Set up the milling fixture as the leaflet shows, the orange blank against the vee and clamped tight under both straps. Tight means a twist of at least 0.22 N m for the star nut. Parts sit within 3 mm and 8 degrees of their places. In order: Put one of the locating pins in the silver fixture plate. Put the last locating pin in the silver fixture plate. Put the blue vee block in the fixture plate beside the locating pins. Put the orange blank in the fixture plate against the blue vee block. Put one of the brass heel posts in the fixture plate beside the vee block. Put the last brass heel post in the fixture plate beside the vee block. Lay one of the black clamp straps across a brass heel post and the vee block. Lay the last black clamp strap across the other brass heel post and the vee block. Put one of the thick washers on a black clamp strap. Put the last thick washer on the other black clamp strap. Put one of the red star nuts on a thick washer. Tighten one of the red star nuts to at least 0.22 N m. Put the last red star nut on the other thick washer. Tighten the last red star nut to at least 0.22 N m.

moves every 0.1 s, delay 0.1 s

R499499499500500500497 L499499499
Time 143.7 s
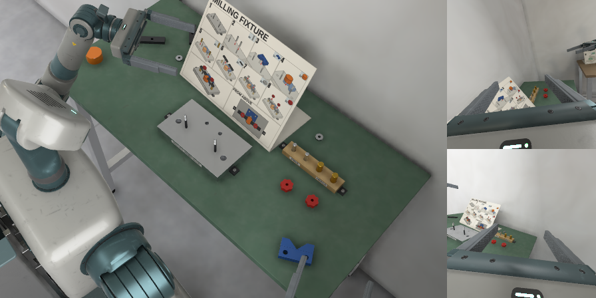C557 R558744335538507592592498462128e498815285 L476727473596507472471513405128e367795489

R499501504499500500500 L496501502500498501500
R498503512498500501492 L491505507500496502495
R498506526496500502500 L483510516499492505500
R497509539493500503492 L474516525499488507497
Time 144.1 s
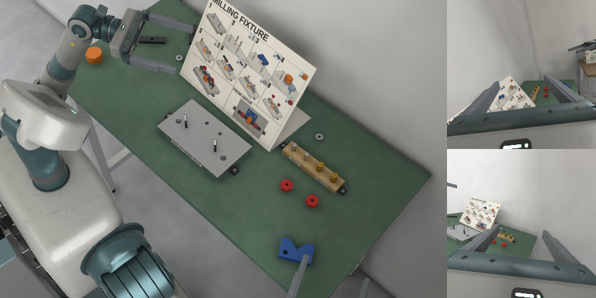C557 R558745339538509592592499462118e499815285 L474729475596509475474513404123e364795488

R506514546491500503500 L469520537498485509500
R520519548490500504493 L466523548498483510496
R530521550490501504500e527494520 L465523556498482511500
R532521554490501504493e530493524 L464523560498482511496
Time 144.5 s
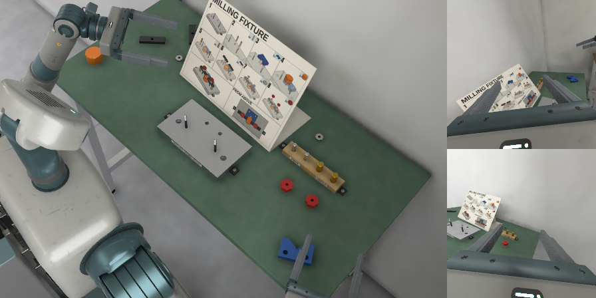C557 R563750354537520591593499462103e504814289 L464736489598519492490509401116e351793485

R524520559490501504500e530492529 L460524558498481512500
R515519562490501504495e528491531 L456526553497481512497
R506517564490501504500e526493535 L452528547497480512500
R499517565490501504496e524493539 L451530542497479512500
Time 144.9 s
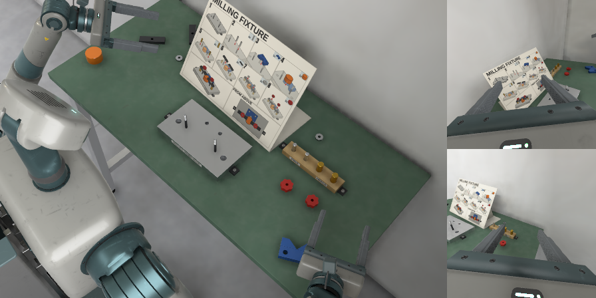C557 R570756374537532587592499462091e514812299 L451744507594531511510506401109e340791481

R492517565490500504500e522494543 L451531539496478512500
R487518565490500504500e518494546 L452532536495478512497
R481519563489500505500e515494548 L452532533494479512500
R475519561489501505496e516491539 L453533530493479512500
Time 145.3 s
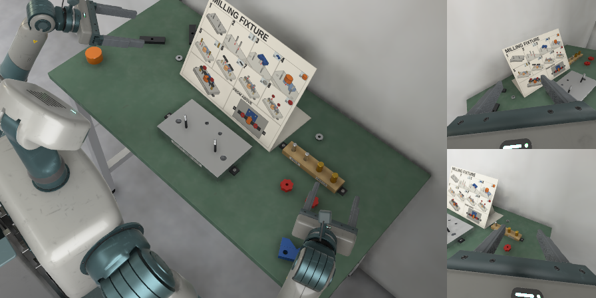C557 R567762395535543583592499462087e520810313 L435755519584544530532503405106e332791475

R469521557489501505500e518488529 L453534527493479511500
R463523553488500505472e523483517 L455535523492479511486
R466525552488500505500e530477512 L456535519492479510500
R474528554488500505491e531474517 L457535516491479510496
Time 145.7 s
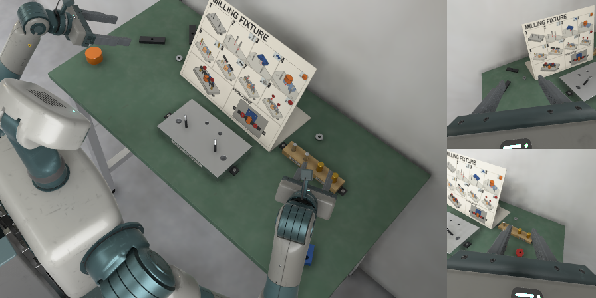C557 R557769414533556576592499461055e527805321 L421766528570556544553501415092e327792469

R484531556488500505500e528475526 L458535513491479509500
R491533558488500506491e525475533 L459535511490479509496
R494533559488500506500e519477539 L459535512490479509500
R495532559489500506497e518474541 L459535516490479509496
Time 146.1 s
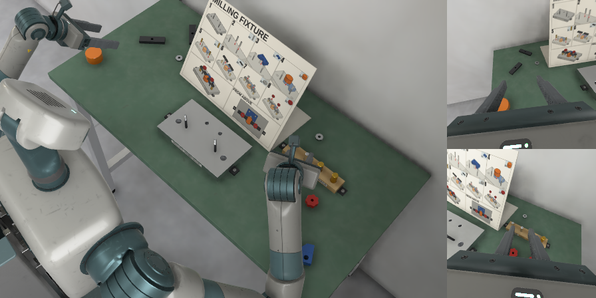C557 R553780432530567568592499460037e535797330 L408778533553568551571498430084e323792464

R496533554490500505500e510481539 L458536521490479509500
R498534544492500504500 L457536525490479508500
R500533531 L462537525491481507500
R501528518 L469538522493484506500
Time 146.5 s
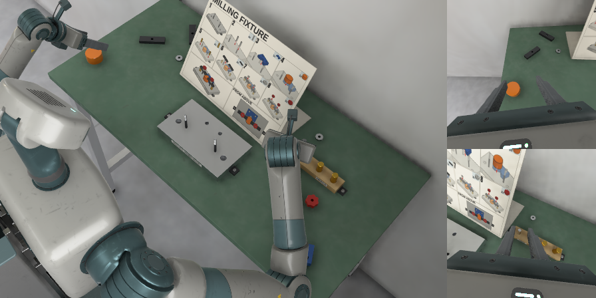C557 R552791448527575560592500460034e537793341 L394790541534578553585498448080e322792463

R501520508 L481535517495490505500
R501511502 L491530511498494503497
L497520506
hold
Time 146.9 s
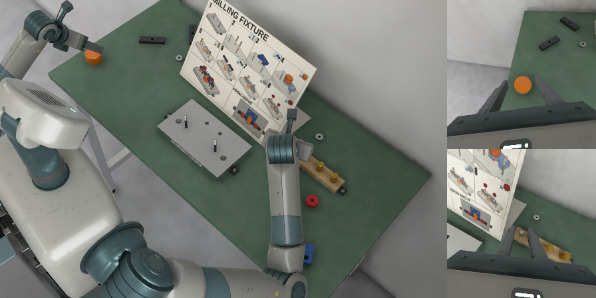C557 R553796451526575560592500460034e536794341 L390801546526581552590500456077e322794461

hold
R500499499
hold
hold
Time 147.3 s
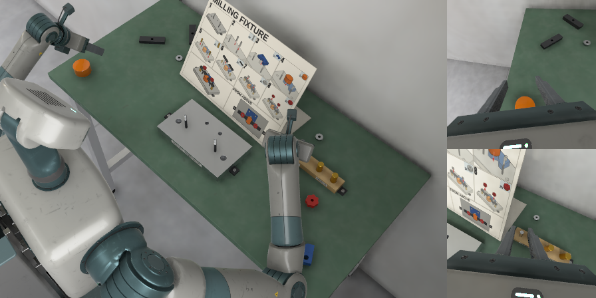C557 R553796451526575560592500460034e536795341 L390802546526581553590500456077e322794460

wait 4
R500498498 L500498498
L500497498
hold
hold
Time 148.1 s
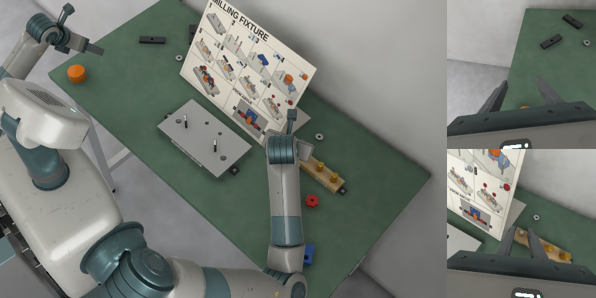C557 R553796451526575560592500460034e536794341 L390801546526581553590500456077e322794461

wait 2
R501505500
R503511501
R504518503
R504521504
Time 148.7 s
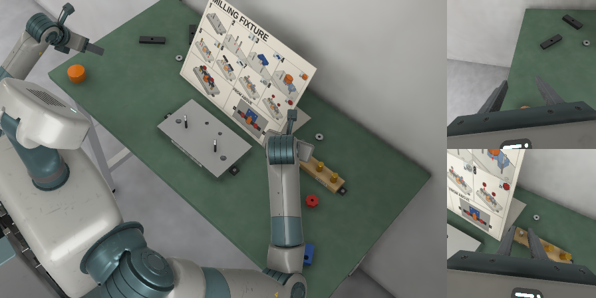C557 R553798451526575560592500460034e535795340 L390801546526581553590500456077e322794461

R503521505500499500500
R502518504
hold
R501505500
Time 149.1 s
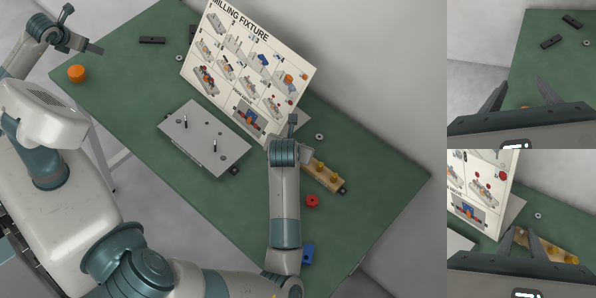C557 R554805453525576560592500461034e534797339 L390801546526581553590500456077e322794461

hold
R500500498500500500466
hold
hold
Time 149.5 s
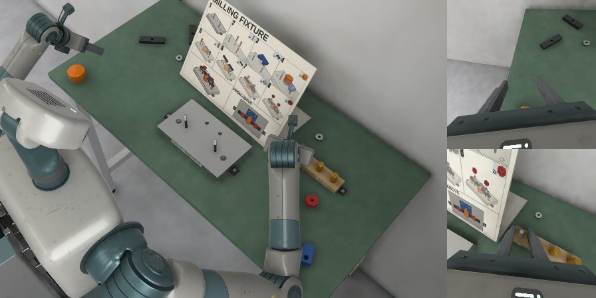C557 R554806453525576560592500461018e533797339 L390801546526581553590500456077e322794461

hold
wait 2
R500490499 L496497491500502500500
R499481499 L492496483499503500500
R497467500 L485495470499505501500
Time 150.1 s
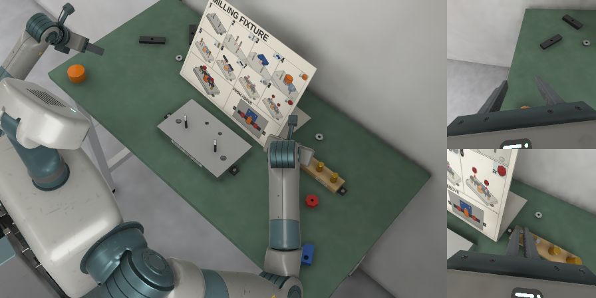C557 R554805453525576560592500461011e534796340 L389801545526581553589500455077e321794459

R492459501500499500500 L481495461498506501500
R478460507500496500500 L478497456498507501500
R461466512500493500500e499490530 L478499457498507501500
R446477518500490500500e499490528 L483502466499506501500
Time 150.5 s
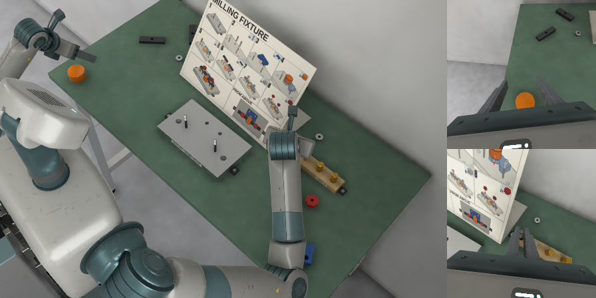C557 R551793454524576561593500463011e537792346 L383800533529582549586500450077e316795449

R438485521500488500500e500489526 L488504476499505500500
R435492521500487500500 L494504486
R434495521500487501500 L497502493
R433498521500487501500
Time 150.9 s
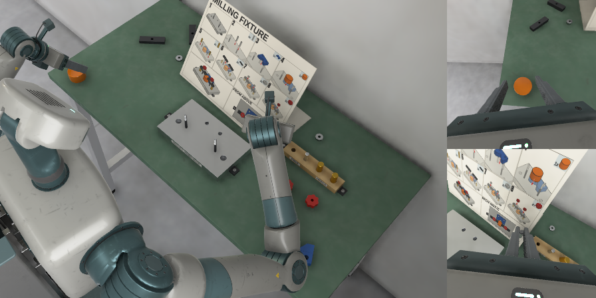C557 R531788461517576563597499475011e535789355 L379801526531583547584500445077e313795442

R432499522500487501500
R432502522500487500500
R433504521500487500500
R435506520500488500500
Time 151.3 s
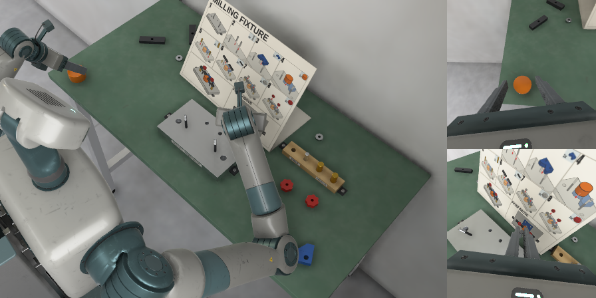C557 R510788469508576565599500489011e529790365 L379801526531583547584499445077e313795442

R438508519500488501500
R450514515501491501500
R465520510501493501500
R481523504
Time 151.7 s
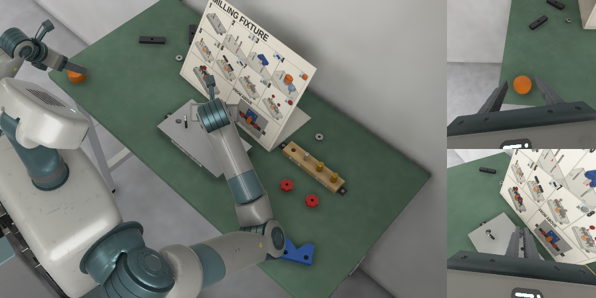C557 R491792476499576565600500501011e522792371 L379801526531583547584499445077e313795442

R492520501e491513493
R497513499500499500500
hold
hold
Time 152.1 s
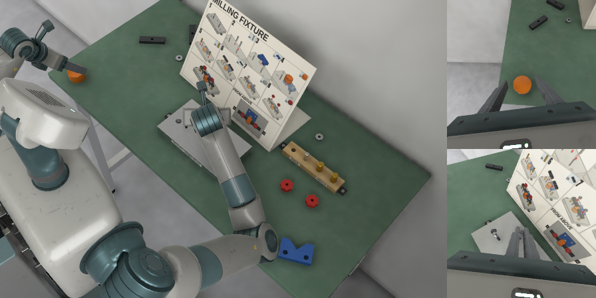C557 R488798476497576565600500504011e520795369 L379801526531583547583499445077e313795442

R500500498
hold
hold
hold
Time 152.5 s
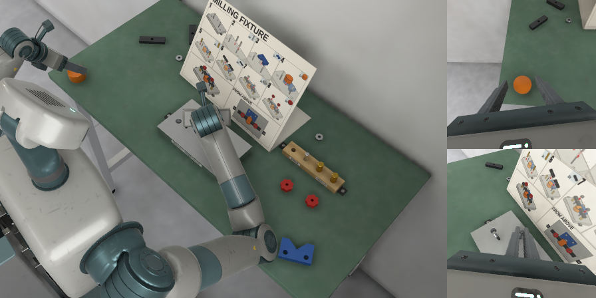C557 R488799476497576565600500504011e520795369 L379801526531583547583499445077e313795442

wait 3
R500501499
R500503499
R500504499
R500504499501500499500
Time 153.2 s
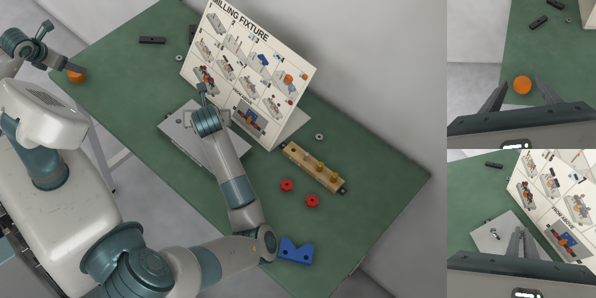C557 R488800476498576565600500504011e520796369 L379801526531583547583499445077e313795442

R500504499
R500505498
R500509498
R500513498
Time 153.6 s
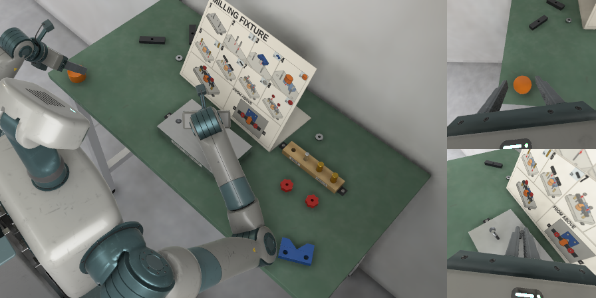C557 R488801477498575566600499504011e520797368 L379801526531583547584499445077e313795442

R500514498
hold
hold
hold
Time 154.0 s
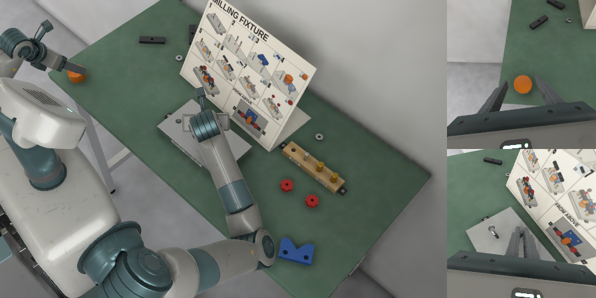C557 R488804476499575566600498503011e519798366 L379802526531583547584499445077e313795442

hold
R500502499500500501512
hold
hold
hold
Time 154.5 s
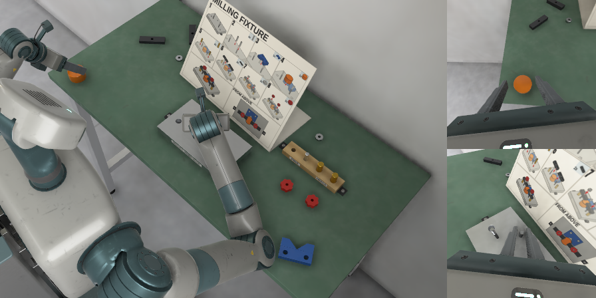C557 R488804477499575566600499503023e519798366 L379801525531583547583499445077e313795443

R501501498
R501494495
R502485492
R506470488500501501500
R514459485500502500503
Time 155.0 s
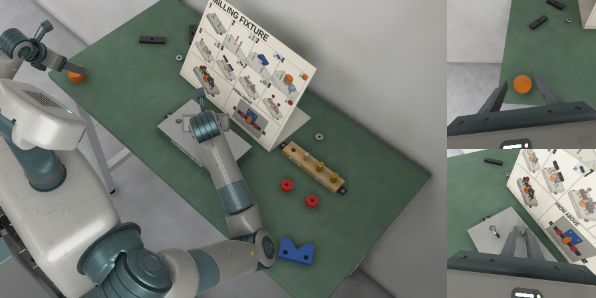C557 R487802475498575566600499503023e520797367 L379801525532583547583499445077e313796443

R527461479500505500500
R542469474500509500500e534477486
R556478470500512500500e539478475
R565484469500514500500
